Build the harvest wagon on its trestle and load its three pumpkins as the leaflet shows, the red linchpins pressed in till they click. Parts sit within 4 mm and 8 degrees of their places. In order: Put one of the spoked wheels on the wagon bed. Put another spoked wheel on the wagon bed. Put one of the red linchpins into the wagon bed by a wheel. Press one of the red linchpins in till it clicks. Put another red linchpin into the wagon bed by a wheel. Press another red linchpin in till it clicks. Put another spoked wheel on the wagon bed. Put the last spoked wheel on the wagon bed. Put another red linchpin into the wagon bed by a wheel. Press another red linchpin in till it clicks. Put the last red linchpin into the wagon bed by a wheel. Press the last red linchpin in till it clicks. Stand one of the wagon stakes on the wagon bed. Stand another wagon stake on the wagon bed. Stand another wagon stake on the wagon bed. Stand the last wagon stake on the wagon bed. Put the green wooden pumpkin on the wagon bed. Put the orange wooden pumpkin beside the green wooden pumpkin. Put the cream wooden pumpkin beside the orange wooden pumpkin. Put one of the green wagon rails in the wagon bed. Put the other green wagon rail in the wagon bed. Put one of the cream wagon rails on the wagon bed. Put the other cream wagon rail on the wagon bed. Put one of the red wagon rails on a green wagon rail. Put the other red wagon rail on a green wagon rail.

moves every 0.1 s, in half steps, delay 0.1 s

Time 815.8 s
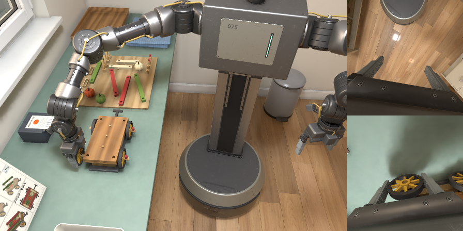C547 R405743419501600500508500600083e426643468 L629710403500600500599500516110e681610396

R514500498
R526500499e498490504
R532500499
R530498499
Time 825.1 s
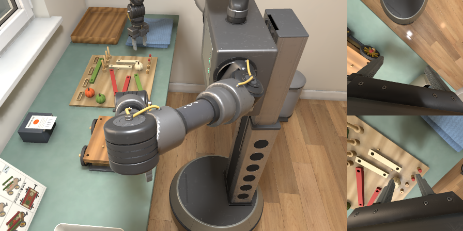C547 R457724593500600500570500572050e507631613 L477709386500600500542500409110e484610333

R550546483500470500500
R522542495498486500500
R506526500
hold
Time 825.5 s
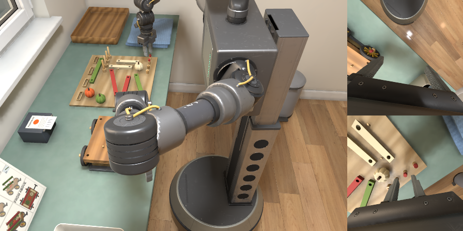C547 R466733590500600500555500584032e513635615 L476709386500600500542500409110e484610333

hold
hold
R498520498
R498542498
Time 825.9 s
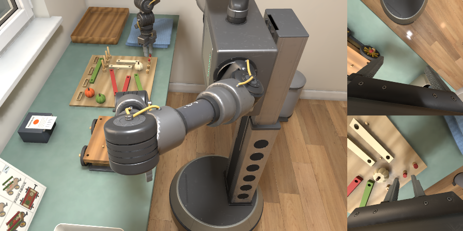C547 R466733590500600500555500583032e513635616 L477709386500600500542500409110e484610333

R500550500
R500544500
R500526500
hold
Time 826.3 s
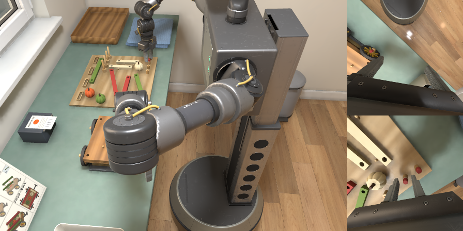C547 R466743590500600500555500584032e510638614 L476709386500600500542500409110e484610333

hold
R500498500502500500468
R500500500
hold
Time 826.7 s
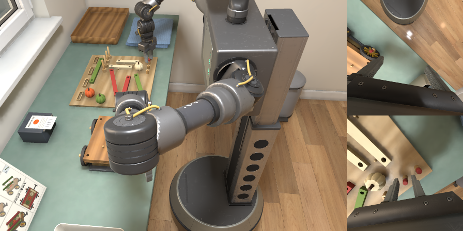C547 R465743590500600500555500583032e509639614 L476709386500600500542500409110e484610333

hold
hold
hold
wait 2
R500476500
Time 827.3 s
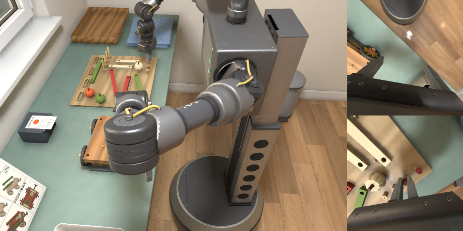C547 R466743590500600501555499583011e509639614 L476709386500600500542500409110e484610333

R498448496
R482426482
R461418461
R436432436500498500500e435466468
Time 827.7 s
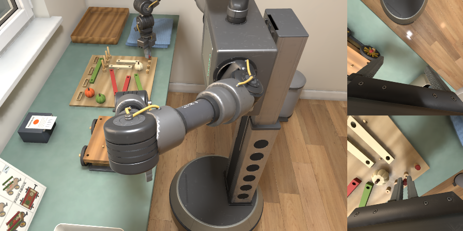C547 R464734589500600500555500583011e511636615 L477709386500600500542500409110e484610333

R416452420e405468448
R408472414498498498500
R412482416498498500500
R432492432
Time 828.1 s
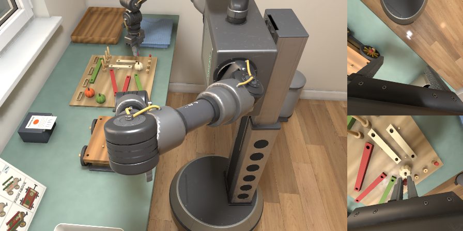C547 R449724574500600500554500584011e494630606 L476710385500600500542500409110e484610333

R453498453500498502500
R477500475
hold
hold
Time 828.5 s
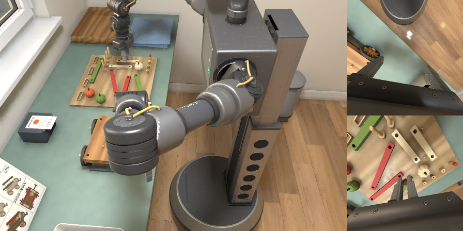C547 R438723564500600500553500585011e483629597 L476710386500600500542500409110e484610333

hold
hold
hold
B500500507
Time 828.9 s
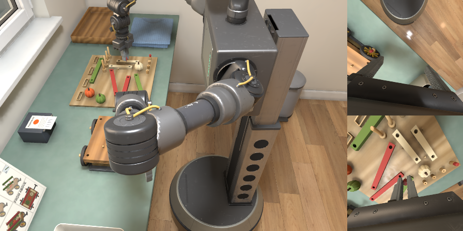C547 R438723564499600500553501585011e483629597 L476709386500600500542500409110e484610333

B500500519
R498498498 B500500535
L502500496 B500500548
R498498494 B500500560
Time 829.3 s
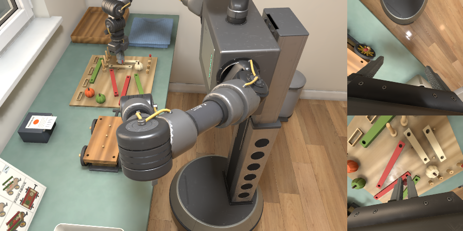C547 R431723555499600499547501588011e476629593 L482709380500600500548500412110e490610329

B500500568
R500500498 L502500498 B500500574
B500500577
B500500577
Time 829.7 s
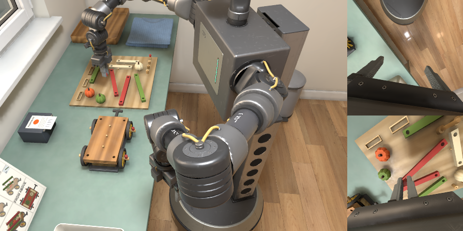C547 R415723525500600499529501596011e453629573 L500709364500600500565500424110e517610317

B500500574
B500500569
B500500560
B500500549
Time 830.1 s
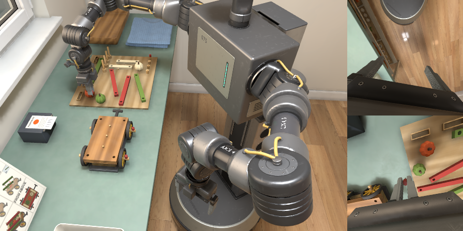C547 R405723493500600500508500600011e432629546 L522710353500600500579500439110e550610310

B500500536
R500500504 L498500502 B500500522
hold
R500500506 L496500502
